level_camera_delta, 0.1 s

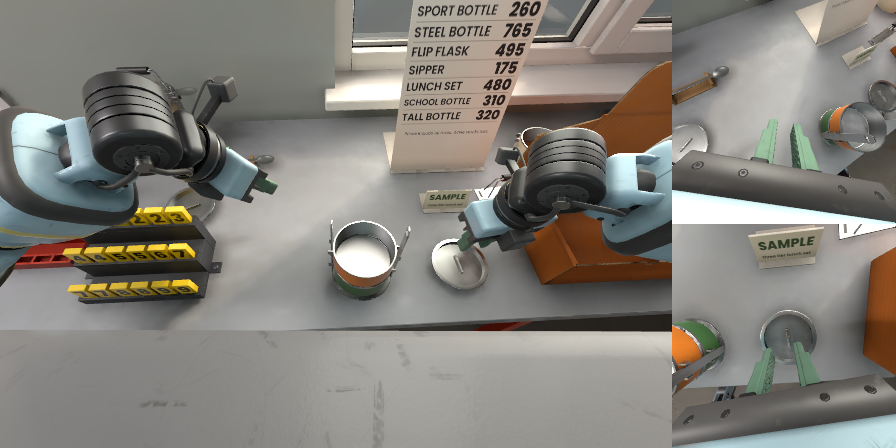R 244 437 240, -3 99 12, 98 1 19, 28. L -119 350 303, 33 85 41, 77 0 -63, 20. Base. Camera 535, 0 84 54, 100 0 0

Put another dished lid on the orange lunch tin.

R508537501495506499500 L500500500
